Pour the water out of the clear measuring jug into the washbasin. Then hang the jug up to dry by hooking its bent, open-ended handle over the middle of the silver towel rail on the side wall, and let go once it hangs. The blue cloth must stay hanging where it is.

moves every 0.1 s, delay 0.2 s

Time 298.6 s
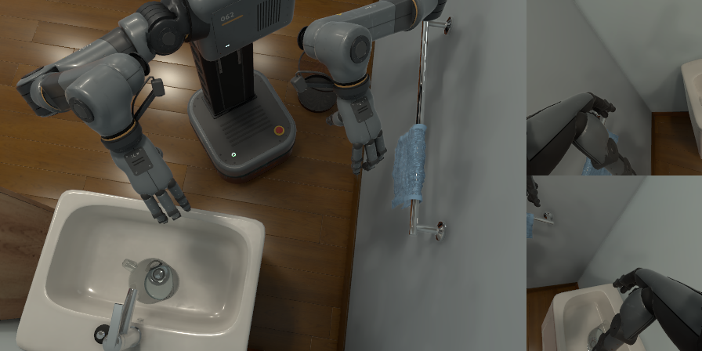C574 R457685301500600499549499413096t517487622i529606624m506607625r482607621e386698356 L546692324499600499451500587096t517513622i529394623m506393625r482393621e593682407

hold
R500503498500501500500t500506502i499494501m500494500r501494500
R500509496500503501500t500511502i499489501m500488500r501488500
R499519491499507502500t500512501i499488501m500488500r501488500
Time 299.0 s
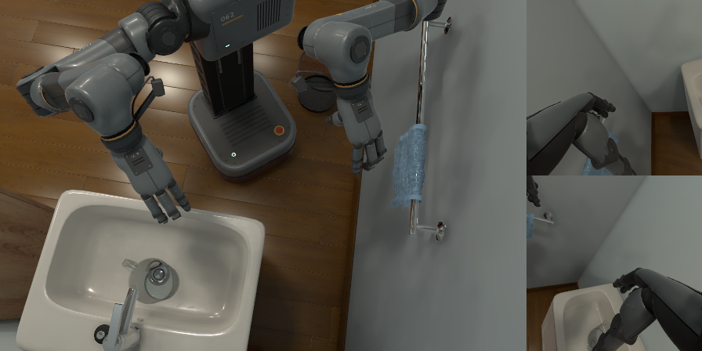C574 R457685301500600499548499412096t517488622i529604624m506606625r482605621e386698356 L546692324499600499451500587096t517513622i529394624m506393625r482393621e593682407

R498530485498511503500t500512500i499488500m500488500r501489500
R497540481498514504500t500510500i499488500m500488500r501488500
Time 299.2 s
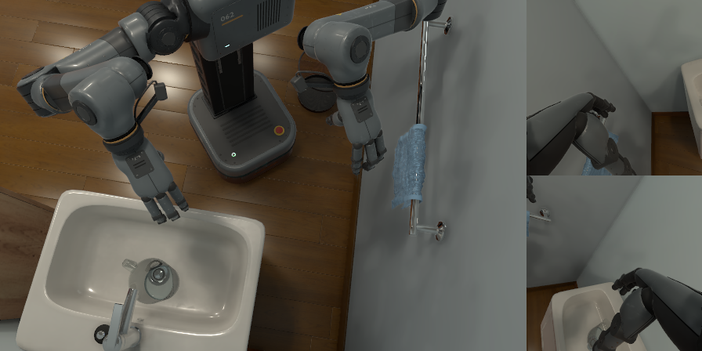C574 R457689299499600499544499410082t517497624i528595625m506596625r483596621e386699357 L546692324499600499451500587096t517513622i529394624m506393625r482393621e593682407

R496546479497516504500t500511500i499489500m500488500r501488500
R494548479497518505500t500505500i500499500m500499500r501494500
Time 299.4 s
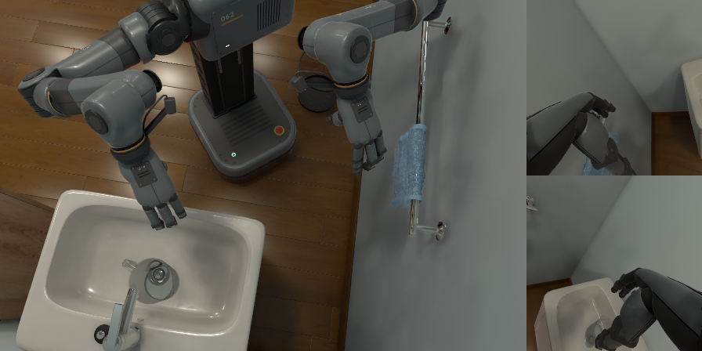C574 R456697295496600498535499406068t517504624i527587625m506589625r484589621e385702357 L546692324499600499451500587096t517513622i529394624m506393625r482393621e593682407

R493549481496518504500t500516499i500494500m500497500r500496500
R492548482495518504500t500502500i500497500m500496500r500497500
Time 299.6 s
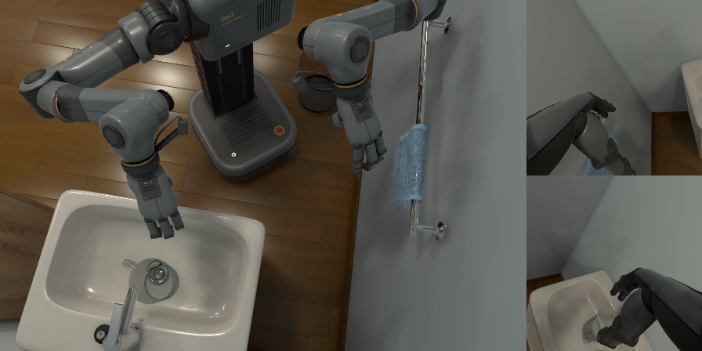C574 R455708290492600496522498402058t517509624i527583625m506584625r484583621e384703359 L546692324499600500451500587096t517513622i529394624m506393625r482393621e593682407

R491547483494518504500t500501500
R490546484493518504500t500507499i500495499r500499500e499491502
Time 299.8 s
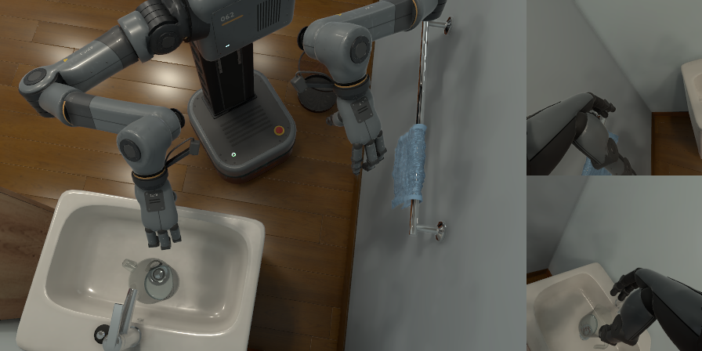C574 R453718286489599494508495400049t517516624i527580625m506583625r484581621e384704360 L546692324499600499451500587096t517513622i529394624m506393625r482393621e593682407

R489546485493517504500t500499500i500500499
R488545486493517503500i500501500
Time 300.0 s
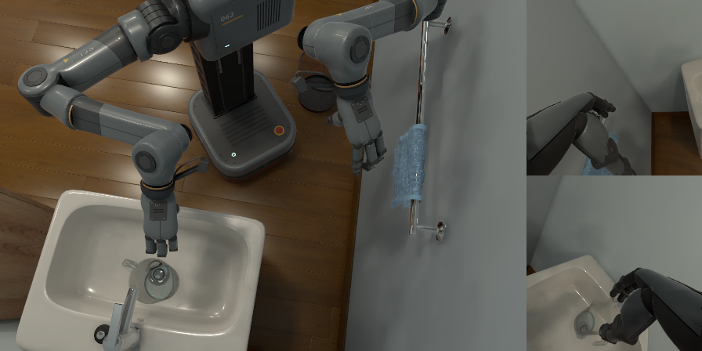C574 R450728282485598492495491401048t517515624i526579625m506580625r484580621e383702360 L546693324499600499451500587096t517513622i529394623m506393625r482393621e593682407

R488544486493518503500
R488545487493518504500t500498500
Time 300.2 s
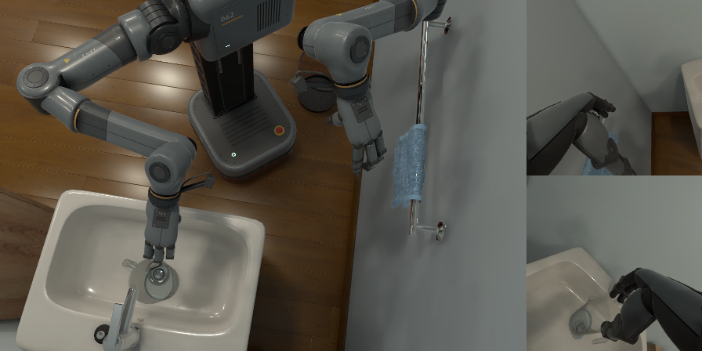C574 R448738279481598489482485403048t517515624i526579624m506580625r484580621e384702359 L546692324499600499451500587096t517513622i529394624m506393625r482393621e593682407

R488545489492517505500
R488542490492515505500
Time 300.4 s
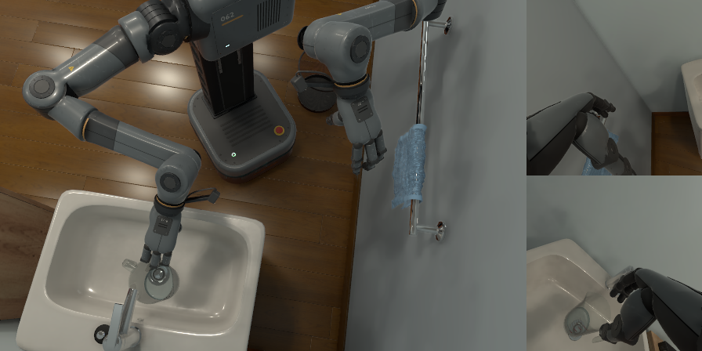C574 R445748276477596487470480407050t517514624i527580625m506580625r484580621e387709356 L546692324499600499451500587096t517513622i529394624m506393625r482393621e593682407

R489537491493514504500
R492528493495511503500
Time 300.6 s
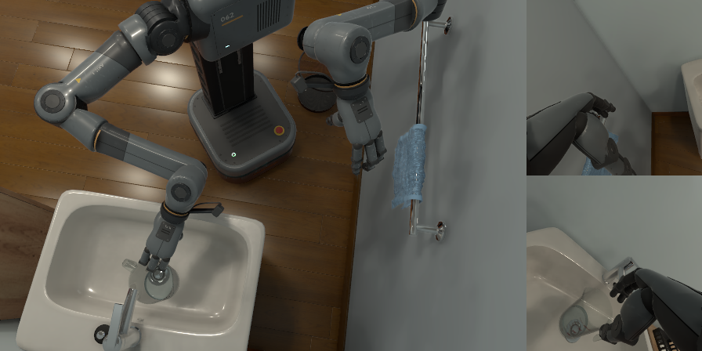C574 R442757273471595484460473413050t517514624i527580625m506580625r484580621e389716354 L546693324499600499451500587096t517513622i529394623m506393625r482393621e593682407

R495519496496507502500
R497510498498504501500
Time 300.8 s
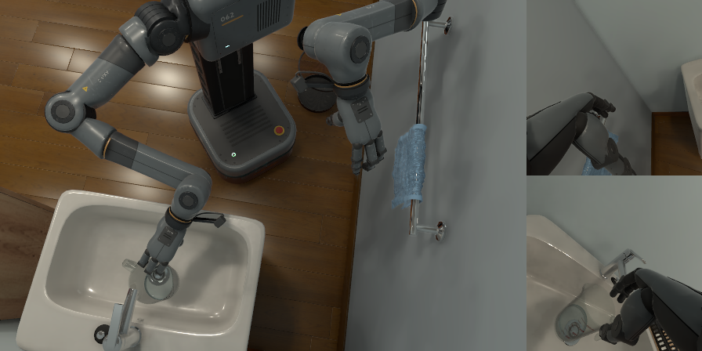C574 R440763272468593483453469418050t517513624i527580625m506580625r484580621e392722352 L546692324499600499451500587096t517513622i529394624m506393625r482393621e593682407

hold
hold
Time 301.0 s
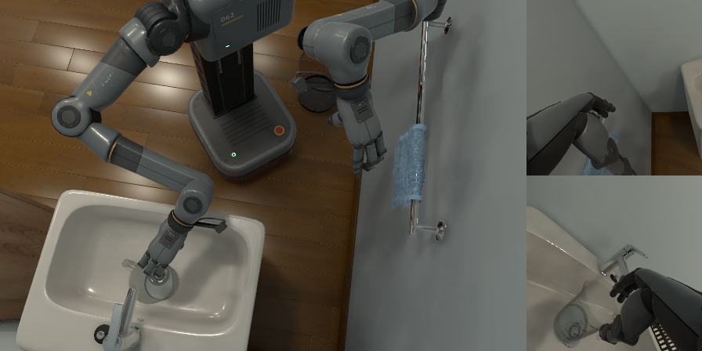C574 R439766271467593483450467420050t517513624i527580625m506580625r484580621e393724352 L546693324499600499451500587096t517513622i529394624m506393625r482393621e593682407

R500500500
R498502497
R497505494499501500500
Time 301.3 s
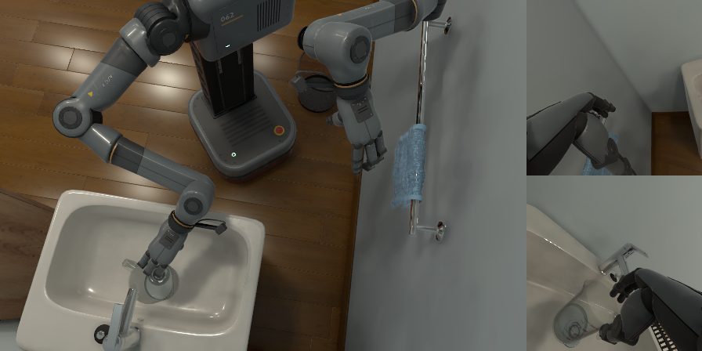C574 R439766271467593483450467420050t517513624i527580625m506580625r484580621e393724352 L546692324499600499451500587096t517513622i529394624m506393625r482393621e593682407

R497507493
R497506494
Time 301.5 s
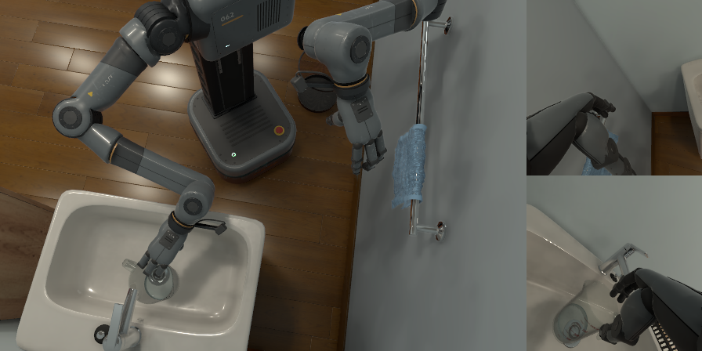C574 R438767270466593483450467420050t517513624i527580625m506580625r484580621e393724352 L546692324499600499451500587096t517513622i529394623m506393625r482393621e593682406

R498503497500500501500
hold
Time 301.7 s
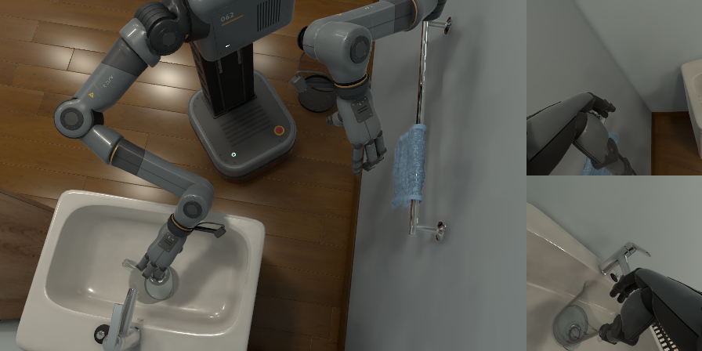C574 R438768268466593482449466421050t517513624i527580625m506580625r484580621e394725352 L546692324499600499451500587096t517513622i529394624m506393625r482393621e593682406

R500500500
hold
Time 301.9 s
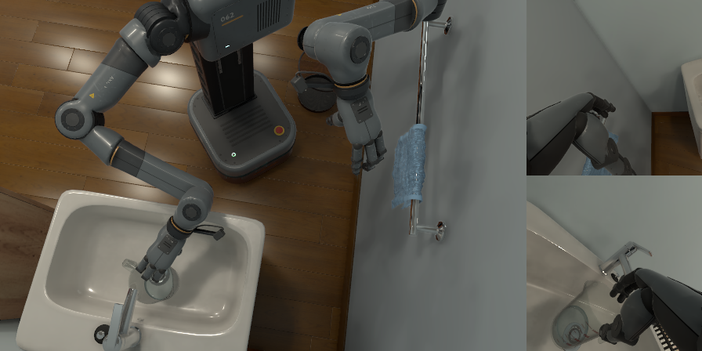C574 R437769268466592482449466421050t517513624i527580625m506580625r484580621e394725351 L546692324499600499451500587096t517513622i529394623m506393625r482393621e593682406

Rt500503500i500497500m500497500r500497500
R500503501t500505500i500495500m500495500r500495500
R501508501t500505500m500495500r500495500
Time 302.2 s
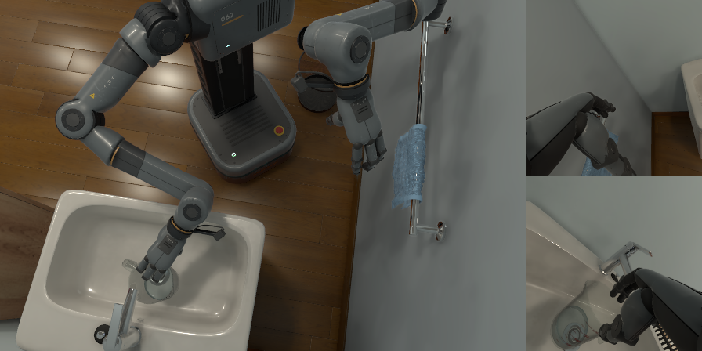C574 R437769268466592482449466421049t517514624i527579625m506580625r484580621e394725351 L546692324499600499451500587096t517513622i529394623m506393625r482393621e593682406

R501514500t500505500i500495500m500495500r500495500
R500519500501500499500t500504500i500495500m500495500r500495500e502504500
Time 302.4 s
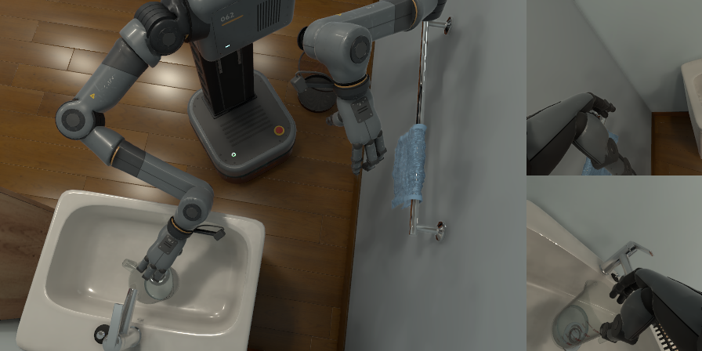C574 R437770268466592483449466421042t517517624i526576625m506576625r485576621e394726351 L546692324499600499451500587096t517513622i529394624m506393625r482393621e593682406

R500521500t500504500i500495500m500495500r500495500
R499521499t500504500i500495500m500495500r500495500
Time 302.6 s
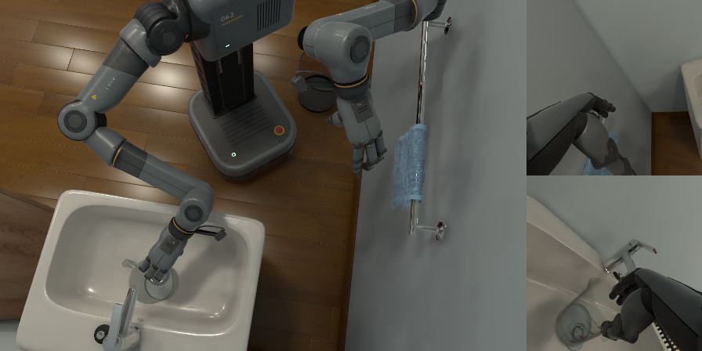C574 R437775268466593483449467420037t517520624i526573625m506573625r485573621e395727352 L546692324499600499451500587096t517513622i529394624m506393625r482393621e593682407

R499521499t500504500i500495500m500495500r500494500
R499518500t500505500i500495500m500495500r500494500
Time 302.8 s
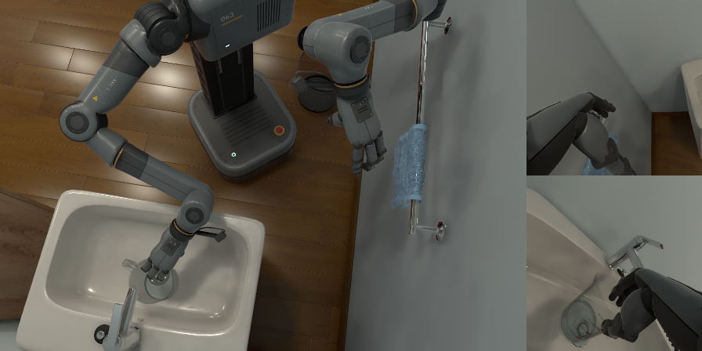C574 R437779268466593483449467420031t517522624i526570625m506570625r485570621e395729352 L546692324499600499451500587096t517513622i529394623m506393625r482393621e593682407

R500512500t500505500i500495500m500495500r500494500
R500508500t500505500i500495500m500495500r501494500
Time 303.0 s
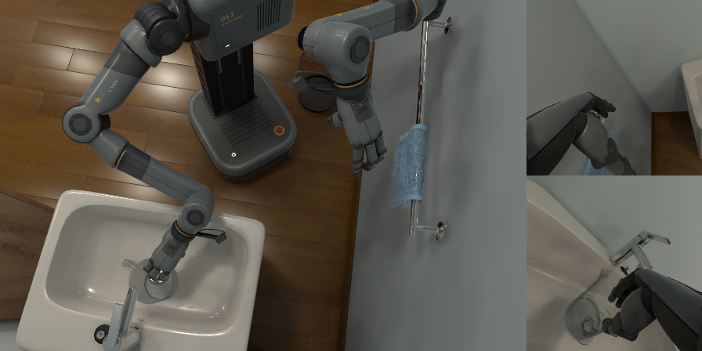C574 R437783268466593483449467420026t517525624i525567625m506567625r486566621e396731352 L546693324499600499451500587096t517513622i529394623m506393625r482393621e593682407

R500504500t500505500i500495500m500495500r501494500
R500501500t500505500i500495500m500495500r501494500
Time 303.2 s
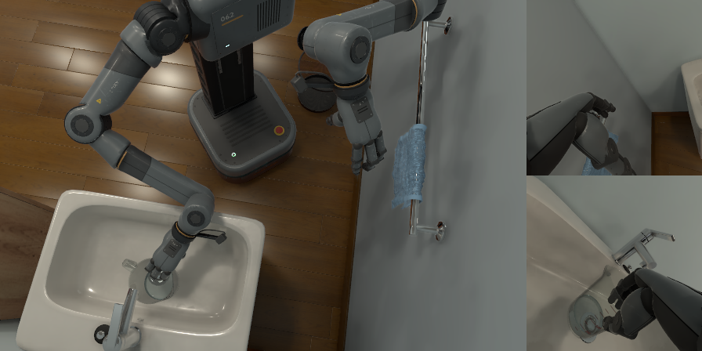C574 R437785268466593483449467420020t517528624i525564625m506563625r486562621e396732352 L546692324499600499451500587096t517513622i529394623m506393625r482393621e593682407

Rt500505500i499495500m500495500r501494500
Rt500505500i499495500m500494500r501494500
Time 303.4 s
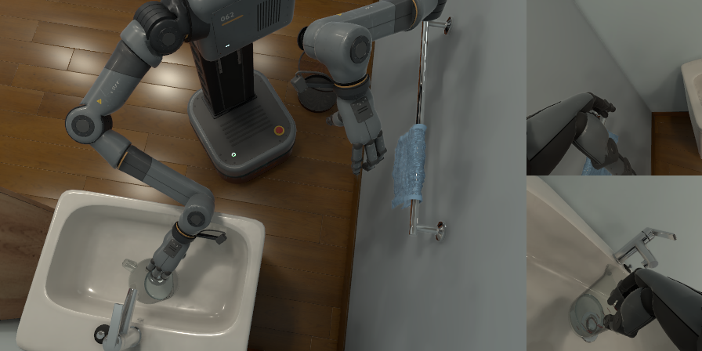C574 R437786268466593483449467420013t517531624i525561625m506560625r486559621e397732352 L546692324499600499451500587096t517513622i529394624m506393625r482393621e593682407

Rt500501500i499494500m500494500r500495499
Ri499494500m500494500r500499499
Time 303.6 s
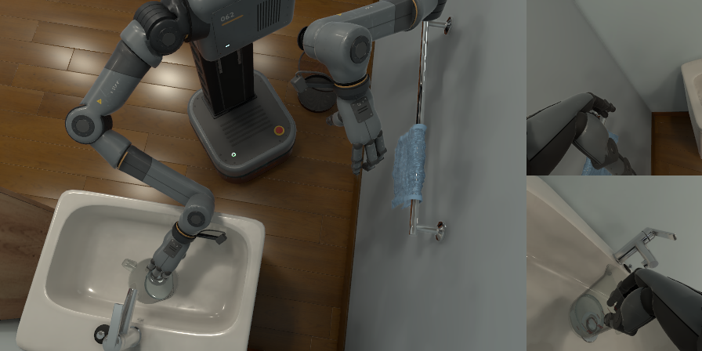C574 R437786268466593483449467420009t517532624i524558625m506557625r487556622e397732352 L546692324499600499451500587096t517513622i529394624m506393625r482393621e593682407

Rt500508498i500497499m500499499r500497499
Rt502521493i499492496m500497497r500497499
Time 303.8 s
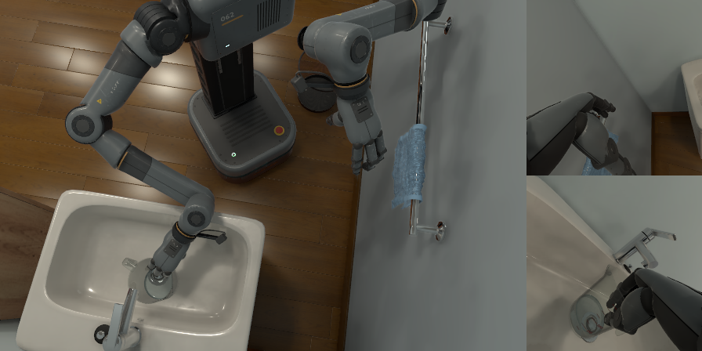C574 R437785267466593483449467420005t517532624i524554625m506553625r487554621e397732352 L546692324499600499451500587096t517513622i529394623m506393625r482393621e593682407

Rt503527490i499490495m500496497r500496498
Rt503524491i499490495r500495498
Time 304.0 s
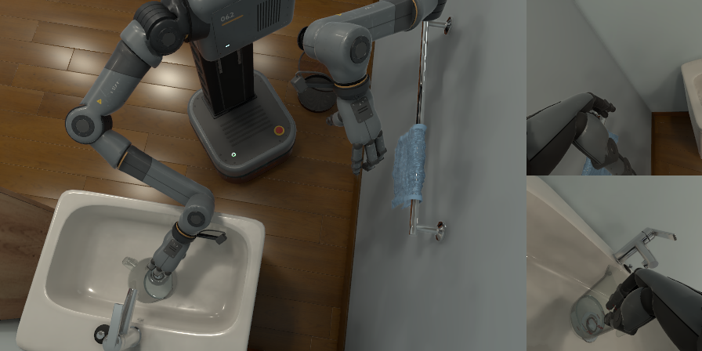C574 R437786268467593484449467420001t517535624i524553624m506552624r487554621e397732352 L546692324499600499451500587096t517513622i529394624m506393625r482393621e593682407

Ri499489495m500496499
hold
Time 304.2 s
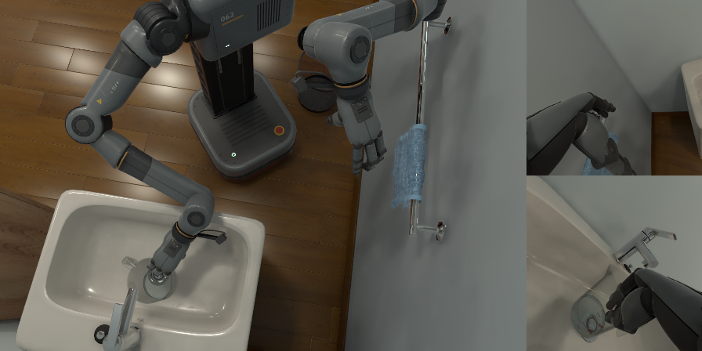C574 R437786267467593484449468420000t517536623i524553624m506551623r487555621e396732352 L546692324499600500451500587096t517513622i529394624m506393625r482393621e593682407

hold
Rm500497498r500494497
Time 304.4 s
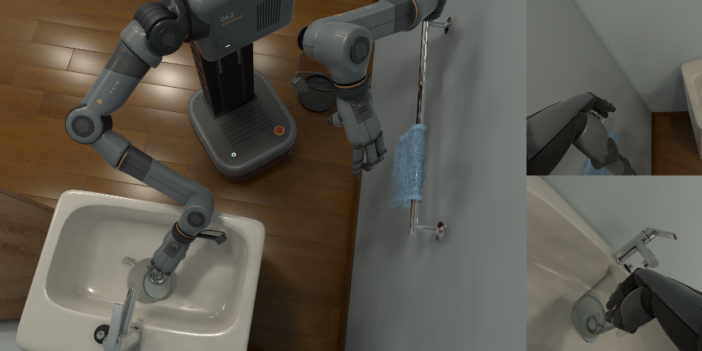C574 R437786267467593484449468420000t517536623i524553624m506551623r487554621e396732352 L546692324499600500451500587096t517513622i529394624m506393625r482393621e593682407

hold
R500498500
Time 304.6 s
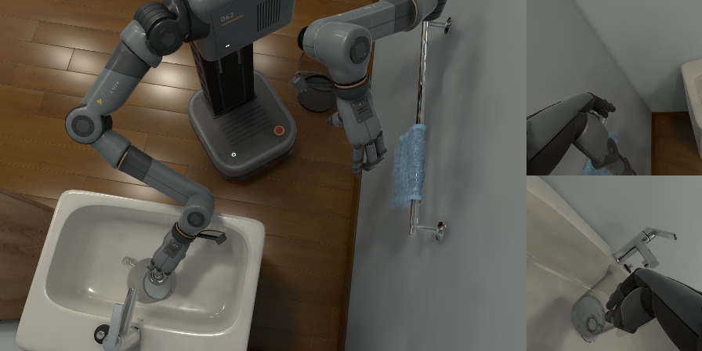C574 R437786267467593484449468420000t517536623i524553624m506551623r487554621e396732352 L546692324499600500451500587096t517513622i529394623m506393625r482393621e593682407

hold
hold
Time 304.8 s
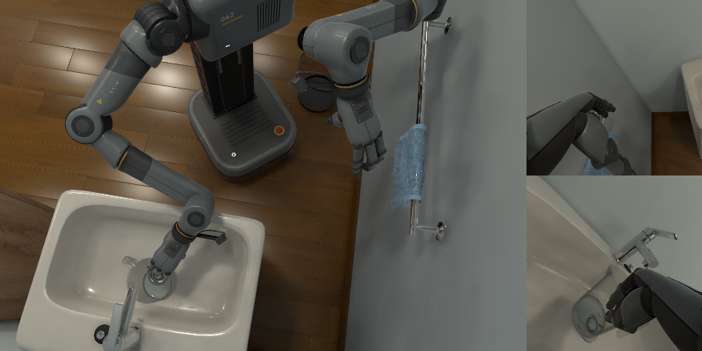C574 R437786267467593484449468420000t517536623i524553624m506551623r487554621e396732352 L546693324499600500451500587096t517513622i529394624m506393625r482393621e593682407

hold
R500496502498499500500 L499495504499501500500
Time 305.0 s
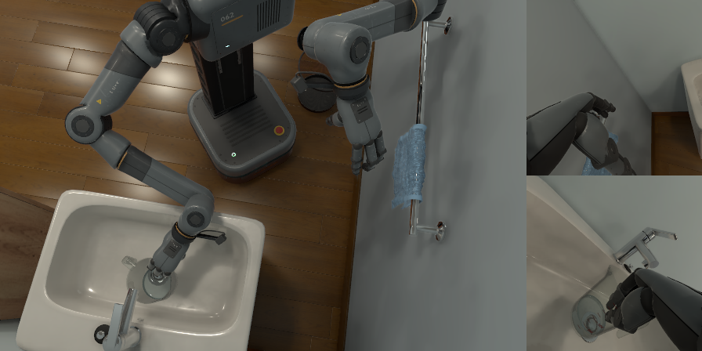C574 R437786267467593484449468420000t517536624i524553624m506551623r487554621e396732352 L546693324499600500451500587096t517513622i529394623m506393625r482393621e593682407

R500493504498498500500 L498490507498502500500
R499489508497496501500 L497481513497503500500e504491509
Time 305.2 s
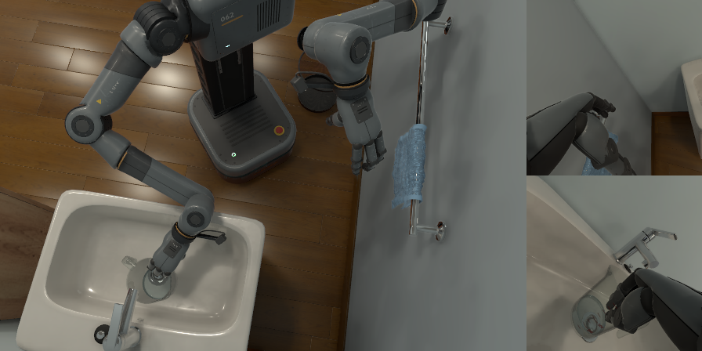C574 R437785267467593483449467420000t517536624i524553624m506551623r487554621e396731352 L546692324499600499451500587096t517513622i529394624m506393625r482393621e593682407

R498487511497494501500 L496474518496505500500e506481517
R496484517498494502500t503526489i499487495m500496498 L495467524494506500500e507480520
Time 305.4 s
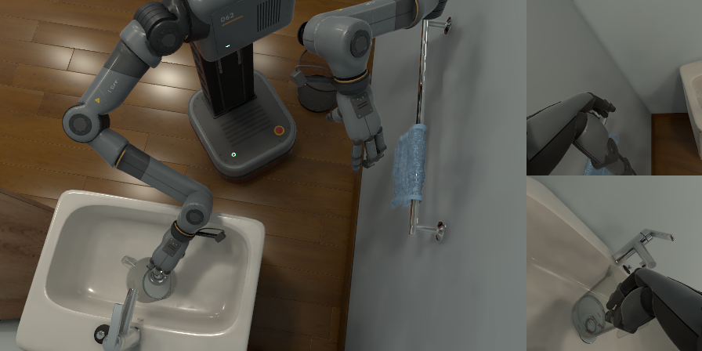C574 R437783269467592480452466419000t517536624i524553624m506551623r487554621e394730353 L545688326499600497453502588096t517513622i529394623m506393625r482393621e594680408

R494483523500493504500t503529487i499486493m500495497 L494462527493507501500
R493485528502493506500t504532485i499484492m500494496 L494461529493507501500
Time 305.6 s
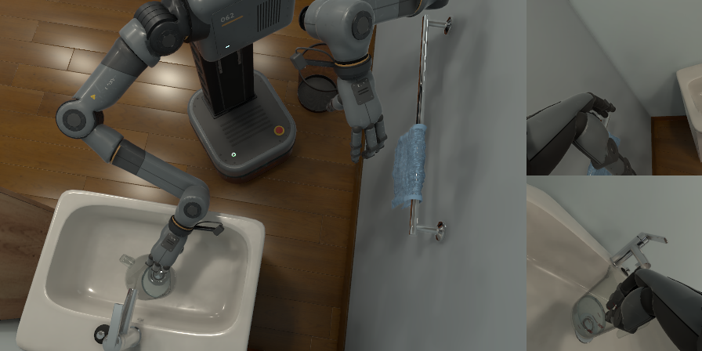C574 R436780272467592477456464418000t517536623i524553624m506551623r487554621e390726356 L544682331499600493457506590096t517513622i529394623m506393625r482393621e595676413

R492488530503493508500e485471510 L495462529494507500500
R490489527504492510500t504531485e488467508 L495464529494507500500
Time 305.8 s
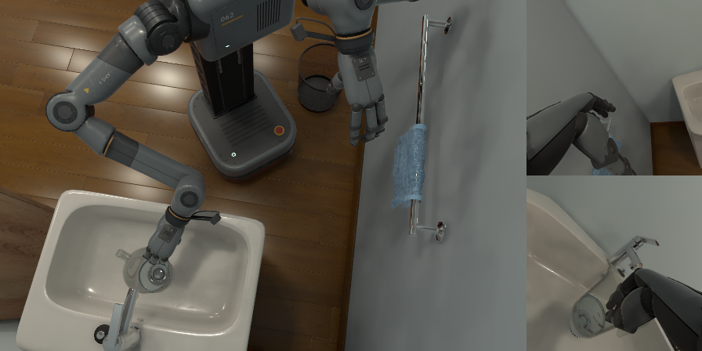C574 R435777278465591477462464415000t517537623i524553624m506550623r487554621e386720358 L542673337498599487462511592096t517513622i529394623m506393625r482393621e597674416

R488488522504492512500m500494497 L495464530494507500500
R486488515504491513500 L495465530494507501500
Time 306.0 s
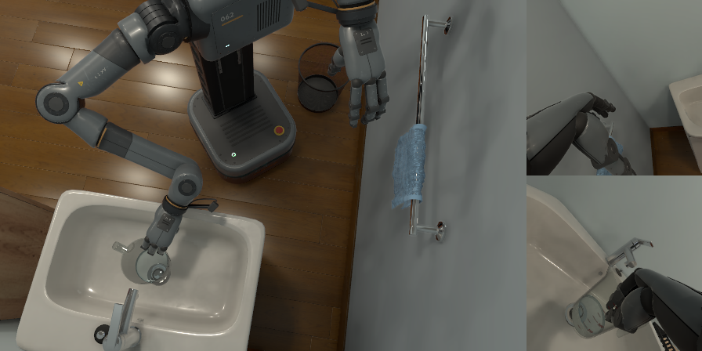C574 R432775284460589477470464412000t517537623i524553624m506550622r487554621e384713360 L541665343497598483467516593096t517513622i529394623m506393625r482393621e598672420

R485488509504491514500 L496466530494507501500
R484489505503490515500 L497470528495506500500
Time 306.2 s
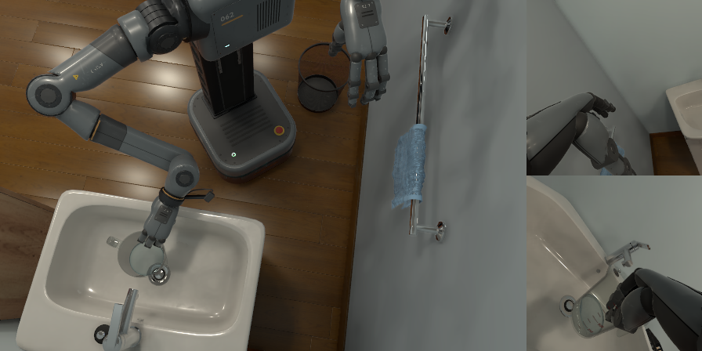C574 R429772287454585477480464409000t517537623i524553624m506551623r487555621e382706362 L540657349496597478472520594096t517513622i529394623m506393625r482393621e599670423

R483489503503490516500 L497474524496505500500
R483489503503490516500 L498482517497503500500
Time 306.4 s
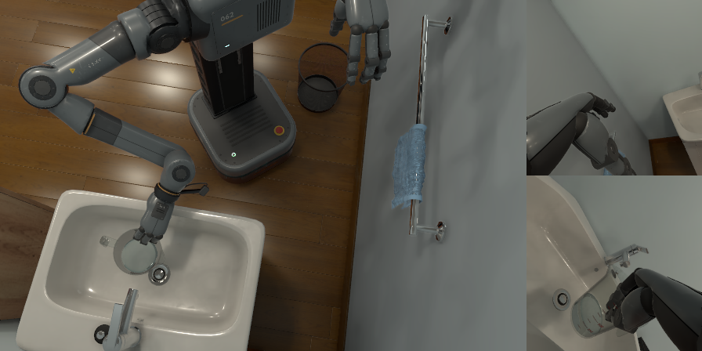C574 R426770288446581475491465407000t517537623i524553624m506551623r487555621e382700363 L539651356495596474477524594096t517513622i529394623m506393625r482393621e599668426

R483489503503490516500 L499488511498502500500
R483489503502490516500m500493496r501493497 L500495505
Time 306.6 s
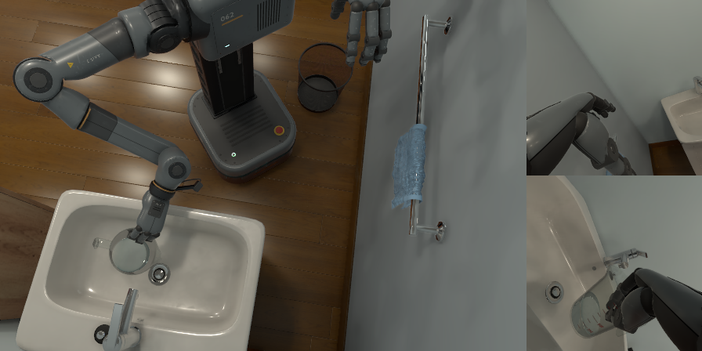C574 R422768289439574473502467406000t517537623i524553624m506551623r487555621e382693364 L539646359494596472479526594096t517513622i529394623m506393625r482393621e599667427

R483488503502490516500
R483488503503490516500 L501500500
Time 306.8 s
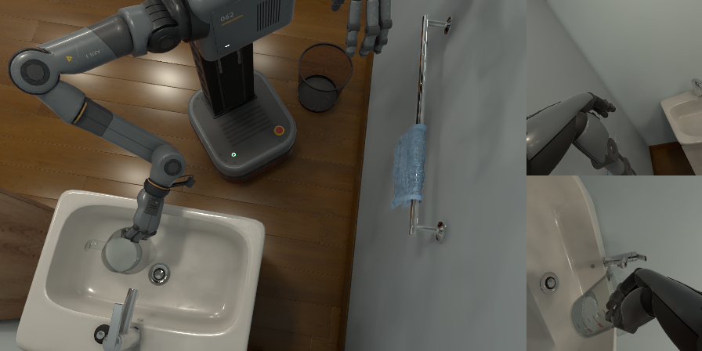C574 R418765289433567469513470406000t517537623i524553624m506551623r487555621e383687365 L539645361494596471480527594096t517513622i529394623m506393625r482393621e599667428

R482489503503490516500
R483488503502490516500
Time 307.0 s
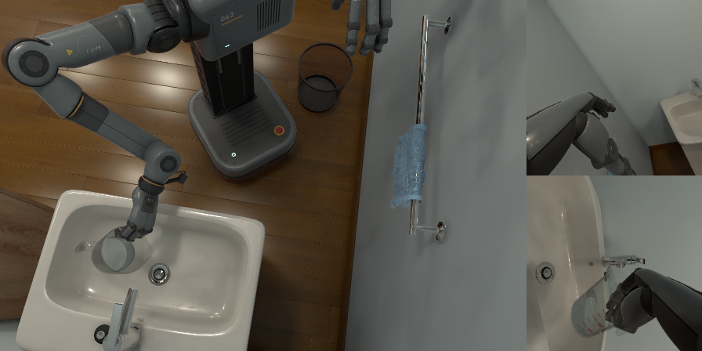C574 R414763290428560466524475406000t517537623i524553624m506551623r487555621e386679366 L539645361494596471480527594096t517513622i529394623m506393625r482393621e599667428

R482488504502490516500
R483489503503491515500
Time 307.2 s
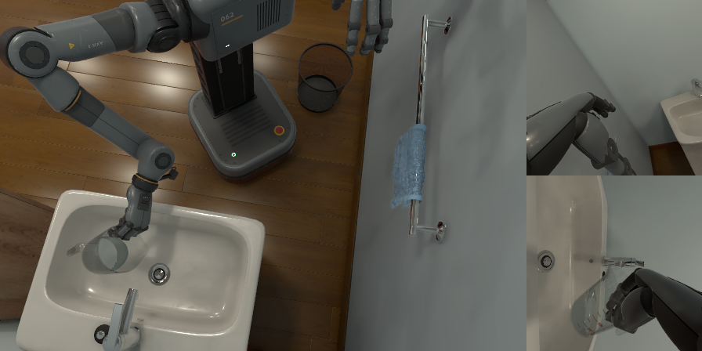C574 R410760290424552461533480408000t517537623i524552624m506551623r487555621e389672367 L539645361494596471480527594096t517513622i529394623m506393625r482393621e599667428

R484489503503492515500i499485493r501492496
R488490503502494515500
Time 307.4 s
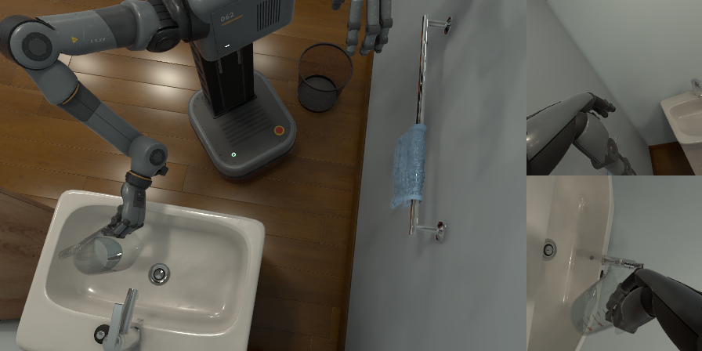C574 R406758291421544456542486410000t517537623i524552624m506551623r487555621e392666368 L539645361494596471480527594096t517513622i529394623m506393625r482393621e599667428

R492491502501496514500
R497492501500500513500
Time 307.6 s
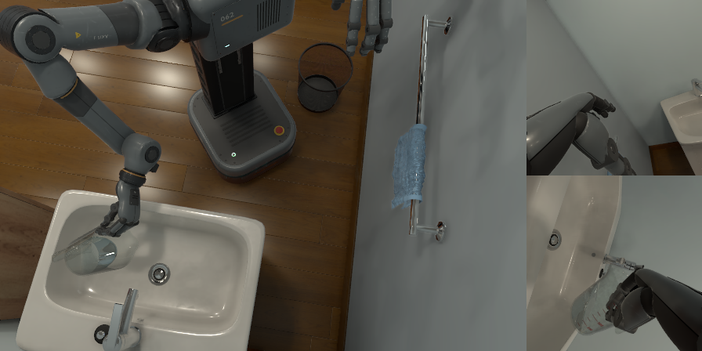C574 R404755291419536453548493412000t517537623i524552624m506551623r487555621e395663368 L539645361494596471480527594096t517513622i529394623m506393625r482393621e599667428

R501493500499503513500
R503494500498504512500
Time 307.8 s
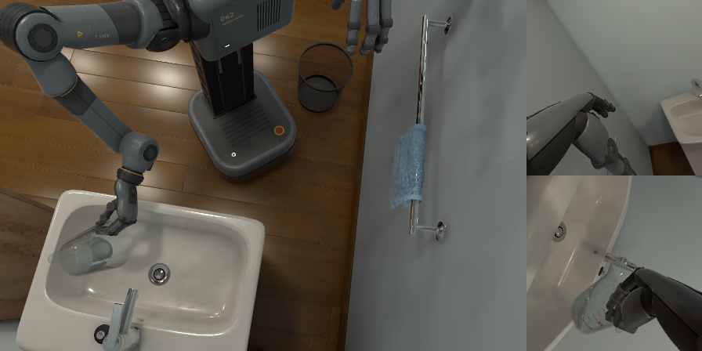C574 R403754291417528453549498413000t517537623i524552624m506551623r487555621e395663368 L539645361494596471480527594096t517513622i529394623m506393625r482393621e599667428

R504493500498504512500
R504493500498504512500
